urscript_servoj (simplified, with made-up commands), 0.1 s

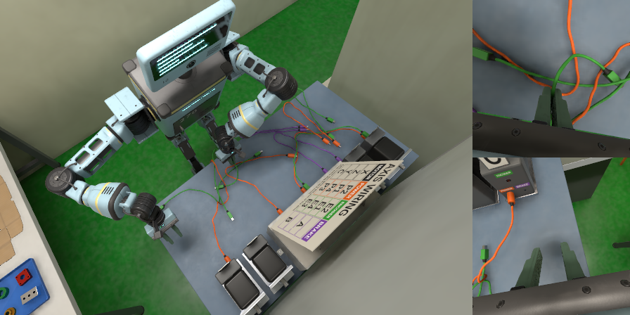R joints 114 83 -93 122 68 -65 44, 483 -407 158, 50 0 -87, 0 -100 0, 31. L joints 131 3 -121 119 84 -59 115, 343 -7 64, 14 0 -99, 0 -100 0, 4. Torso joints 438. Base. Camera 805 -272 1198, -37 23 -90, 64 76 -7
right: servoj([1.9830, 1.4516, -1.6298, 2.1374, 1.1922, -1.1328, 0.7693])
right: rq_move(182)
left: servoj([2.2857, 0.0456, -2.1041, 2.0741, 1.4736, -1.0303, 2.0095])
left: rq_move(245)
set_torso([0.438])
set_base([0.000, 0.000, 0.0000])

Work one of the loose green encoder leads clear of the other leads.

right: servoj([1.9765, 1.4490, -1.6350, 2.1345, 1.1875, -1.1272, 0.7714])
left: servoj([2.3039, 0.0501, -2.1037, 2.0657, 1.5039, -1.0209, 1.9819])
left: rq_move(255)
set_torso([0.440])
set_base([0.000, 0.000, 0.0005])
